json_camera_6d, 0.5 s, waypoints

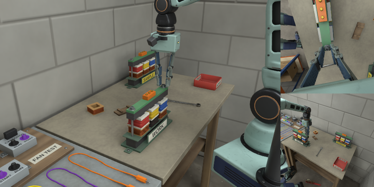R 90 -49 990, 0 91 41, -91 -17 37, 22. Base. Camera 530, 0 -91 -40
{"arm": {"position": [0.090, -0.049, 0.990], "rotation": [-0.409, 0.374, -0.833, -0.913, -0.168, 0.372], "gripper": 0.022}, "base": [0.000, 0.000, 0.000]}

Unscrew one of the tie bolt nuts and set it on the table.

{"arm": {"position": [0.090, -0.050, 0.990], "rotation": [-0.997, 0.027, -0.068, -0.073, -0.411, 0.909], "gripper": 0.022}, "base": [0.001, 0.000, -0.001]}
